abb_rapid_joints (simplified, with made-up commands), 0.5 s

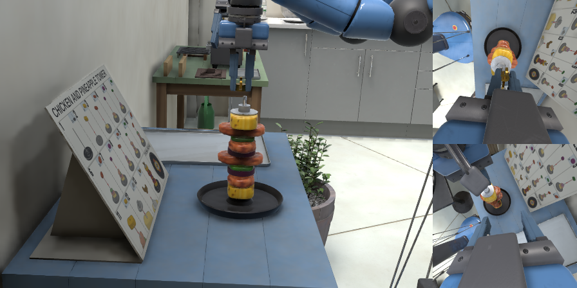R joints -1 29 96 32 -106 -51, 619 -93 327, 22 51 -83, 92 -40 0, 69. L joints -17 38 73 0 -111 96, 623 52 261, 1 0 -100, 98 -18 1, 19. Torso joints 800. Base. Camera 833 1134 474, -14 -94 -30, -99 14 3
T_ROB_R: MoveAbsJ [-1.2,28.5,96.3,31.8,-106.4,-50.8], v10, fine, tool0;
T_ROB_R: g_MoveTo 68.6;
T_ROB_L: MoveAbsJ [-16.7,38.3,73.4,0.1,-111.1,96.3], v10, fine, tool0;
T_ROB_L: g_MoveTo 19.0;
Set_torso [800.0];
Set_base [0.0,0.0,0.0];

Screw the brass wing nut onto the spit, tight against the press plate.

T_ROB_R: MoveAbsJ [-1.2,28.4,96.7,31.8,-106.5,-50.7], v10, fine, tool0;
T_ROB_L: MoveAbsJ [-16.9,35.9,76.9,0.2,-112.3,96.7], v40, fine, tool0;
T_ROB_L: g_MoveTo 13.1;
Set_base [-0.4,0.1,0.0];
